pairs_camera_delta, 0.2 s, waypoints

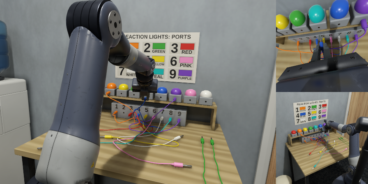R 36 27 885, 5 59 81, 99 6 -10, 13. Base. Camera 1175, 3 -98 -20

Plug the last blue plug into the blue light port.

position x=+32 y=-2 z=-2 rotation rx=-0.8 ry=+9.8 rz=+1.7 grip=-13 | base forward=+0 left=+0 turn_left=+0.0
